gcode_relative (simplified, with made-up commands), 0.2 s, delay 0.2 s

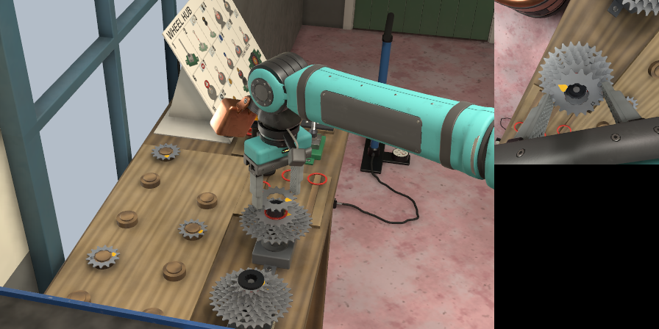R 557 -218 133, 0 1 -100, 62 78 1, 70. Base. Camera 262 747 896, 28 -77 -57, -94 -34 0

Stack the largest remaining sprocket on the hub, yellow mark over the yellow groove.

G91 G1 X-0.4 Y-0.3 Z-7.9 A0.0 B0.0 C0.0 S59.7
